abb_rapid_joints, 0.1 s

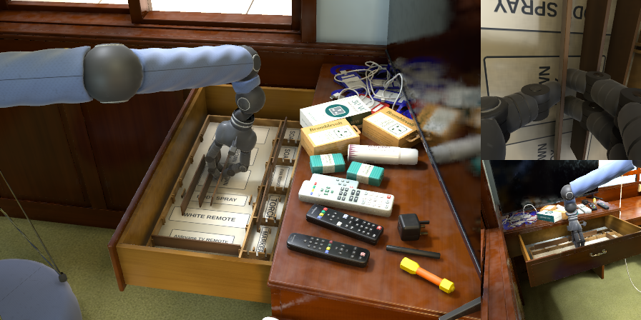R joints 95 15 -119 70 -72 33 -17, 828 -61 726, -33 11 -94, -89 29 35, 0, tips 0 -9 176, 15 10 178, -15 10 177. Torso joints 594. Base. Camera 808 -1457 1823, 4 79 -61, 99 -10 -7
MoveAbsJ [95.3,15.1,-118.8,70.3,-71.7,33.1,-17.4], vmax, fine, tool0;
g_MoveTo 0.0;
Set_thumb [0.0,-9.0,175.8];
Set_index [15.2,10.3,177.7];
Set_middle [-15.2,10.4,177.5];
Set_torso [593.7];
Set_base [0.0,0.0,0.0];

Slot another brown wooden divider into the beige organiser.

MoveAbsJ [96.1,15.6,-118.3,71.0,-72.4,33.5,-16.9], vmax, fine, tool0;
Set_thumb [0.0,27.1,151.1];
Set_index [15.2,-19.7,161.3];
Set_middle [-15.2,-19.6,161.1];
